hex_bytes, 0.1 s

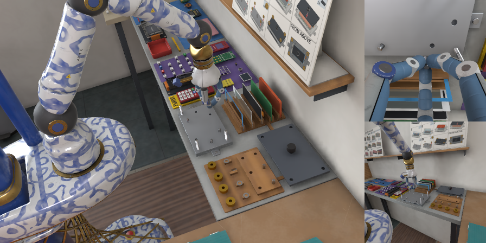R -40 771 904, 1 100 -2, 24 2 97, 3, tips 0 -8 146, 9 5 146, -8 5 146. Base. Camera 1695, -12 68 73, 99 17 0

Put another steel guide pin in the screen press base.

80D81385F800807801FFF800800800800800800800800800800800800
